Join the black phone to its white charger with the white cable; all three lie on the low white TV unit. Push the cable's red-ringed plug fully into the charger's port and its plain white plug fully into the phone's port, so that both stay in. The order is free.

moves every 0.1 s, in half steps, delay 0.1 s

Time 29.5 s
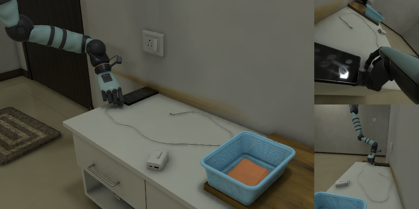C526 R458644540508600501542497409000t515535608i521554610m505545563r488543556l472540551e373568552

hold
hold
hold
hold
hold
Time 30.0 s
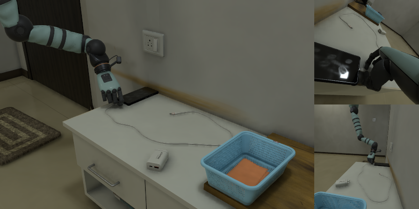C526 R458644540508600501543497410000t516535608i521554610m505545563r488543556l472540551e373569552

R507498505t504511495i499488493
R506498508i499488492
hold
hold
hold
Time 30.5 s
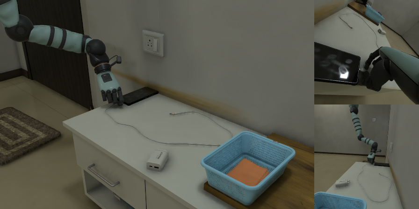C526 R457644540508600501543497410000t516535608i521554610m505545563r488543556l472540551e373568552

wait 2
R509498508
R511498509500498500500
R513498510499496498500
R513498510
hold
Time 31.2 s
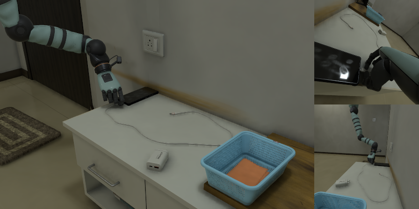C526 R458644540508600500544497410000t515535608i521554610m505545563r488543556l472540551e373568552

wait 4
R512498511
R513498513
hold
R514496514
hold
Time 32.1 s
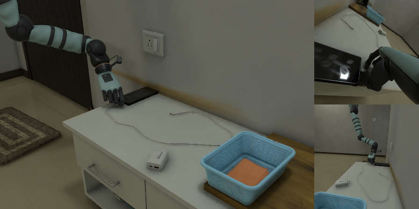C526 R458644541508600500544497410000t515536608i521554610m505545563r488543556l472540551e374568552

hold
hold
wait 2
R513498515
R514498517
R515496518
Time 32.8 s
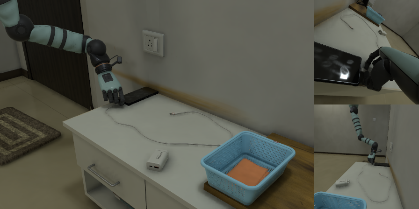C526 R458644541508600500544497410000t515536608i521554610m505545563r488543556l472540551e374568553

hold
R514496517
hold
hold
hold
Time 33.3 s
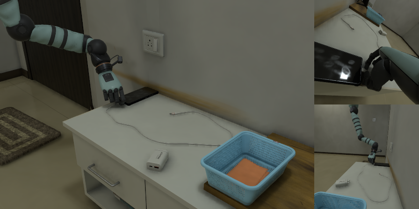C526 R459644541508600500544496410000t515536608i521554610m505545563r488543556l472540551e374568553

hold
R509498511
R508496509
R507496505
R504498502
R499498498
R492498491499502498500
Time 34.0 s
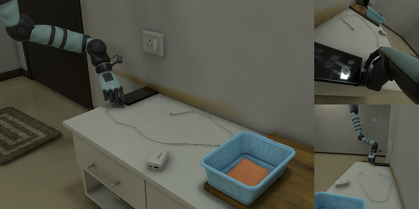C526 R459643541508600500544497410000t516535608i521554610m505545563r488543556l472540551e373568552

R483500480
R477500472500502500500
R477500472
R485498479
R494498490
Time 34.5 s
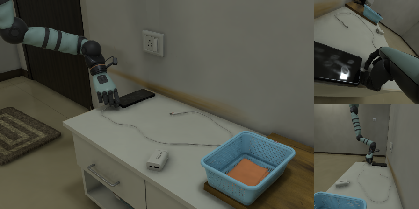C526 R454643535509600500543496410000t516535608i521554610m505545563r488543556l472540551e368570549

hold
Rt504510495i499489493
hold
Rt503508497i499492495
Rt501503499i500497498
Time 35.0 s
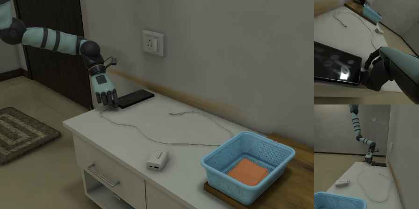C526 R454643535509600500543496410000t516535608i521554610m505545563r488543556l472540551e367570548

Rt500499500i500501500
hold
Rt500499500
Rt500499500i500501500
Rt500497500i500503500
Rt500492501i501509499m500499503r500499503l500499502
Rt500493500i501509499m500499507r500499505l501498505
Rt500497500m500498507r500499505l501498507
